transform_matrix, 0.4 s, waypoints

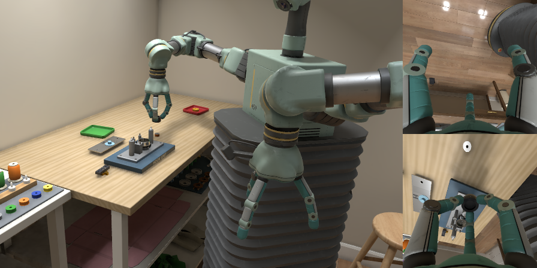R 353 -351 122, 0 0 -100, -68 73 0, 29, tips 0 -22 146, 20 11 146, -20 12 146. L 280 428 176, 0 0 -100, 0 -100 0, 142, tips 0 82 147, 71 -41 147, -71 -41 147. Base. Camera 599 954 555, -29 -89 -35, -96 29 6
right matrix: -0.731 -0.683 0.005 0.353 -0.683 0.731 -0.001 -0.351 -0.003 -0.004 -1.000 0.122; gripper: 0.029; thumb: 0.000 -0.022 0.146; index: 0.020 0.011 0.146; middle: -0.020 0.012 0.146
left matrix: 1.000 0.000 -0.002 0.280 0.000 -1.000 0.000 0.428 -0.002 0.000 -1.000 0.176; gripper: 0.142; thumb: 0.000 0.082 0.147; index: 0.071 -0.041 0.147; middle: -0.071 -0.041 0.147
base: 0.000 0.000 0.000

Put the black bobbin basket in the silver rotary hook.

right matrix: -0.595 -0.804 -0.003 0.407 -0.804 0.595 0.004 -0.262 -0.002 0.005 -1.000 0.136; gripper: 0.015; thumb: 0.000 -0.016 0.144; index: 0.014 0.008 0.144; middle: -0.014 0.007 0.143
left matrix: 1.000 0.000 -0.001 0.280 0.000 -1.000 -0.001 0.428 -0.001 0.001 -1.000 0.175
